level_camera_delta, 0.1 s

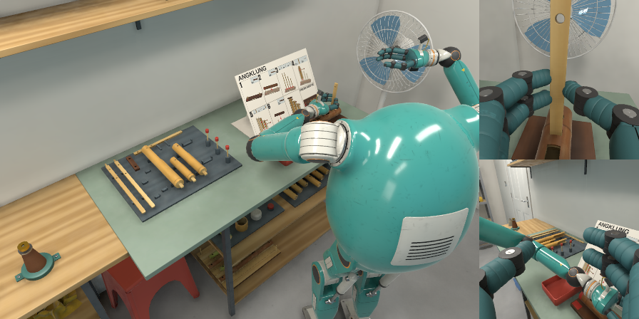R 499 563 1158, -100 -1 -7, -7 -1 100, 46, tips 0 -32 145, 12 31 146, -12 31 146. L 400 843 1354, 71 8 70, 70 1 -71, 7, tips 0 11 144, 12 -13 146, -12 -13 146. Base. Camera 961, -1 66 75, 100 2 0

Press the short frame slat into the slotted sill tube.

R500501501500500500501t500500500i500500500m500500500 L499511499499500501493t500474485i500525487m500525487
